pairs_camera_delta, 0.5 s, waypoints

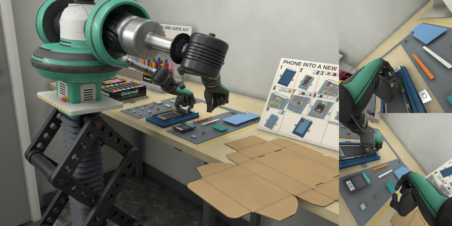R 159 -3 1344, 2 94 33, 43 -31 85, 2, tips 17 34 107, 18 60 108, 6 43 75, -10 40 66, -21 39 60. L 72 -4 1567, 11 91 41, -74 35 -57, 7, tips 17 -32 106, 18 -63 108, 7 -44 73, -10 -39 64, -21 -39 59. Base. Camera 522, -1 -95 -32

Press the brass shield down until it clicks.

R: position x=+0 y=-1 z=+0 grip=+1 thumb thumb_x=+0 thumb_y=-1 thumb_z=+0 index index_x=+0 index_y=+0 index_z=+0 middle middle_x=+0 middle_y=+0 middle_z=+0 ring ring_x=+1 ring_y=+0 ring_z=+0 little little_x=-1 little_y=+0 little_z=+0 | L: position x=+10 y=+2 z=+11 rotation rx=-3.5 ry=-1.5 rz=+3.8 grip=+3 thumb thumb_x=+0 thumb_y=+2 thumb_z=+0 index index_x=+0 index_y=-2 index_z=-1 middle middle_x=+0 middle_y=+0 middle_z=+0 ring ring_x=+0 ring_y=-1 ring_z=+1 little little_x=+0 little_y=+0 little_z=+0 | base forward=+0 left=+0 turn_left=+0.0
